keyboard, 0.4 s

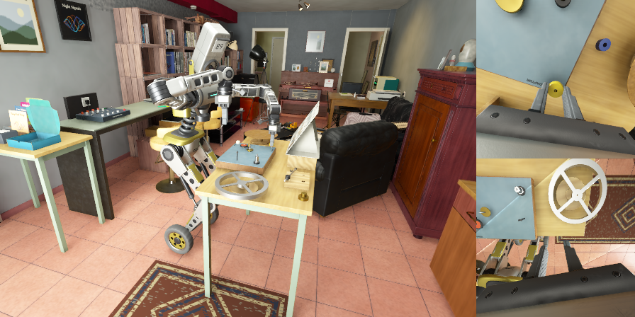R -53 283 1169, 0 100 0, -7 0 -100, 31. L 222 499 1515, 0 100 0, 19 0 98, 28. Base. Camera 581, 1 37 93, 100 -2 0

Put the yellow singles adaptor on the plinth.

L> a1 f12 x10
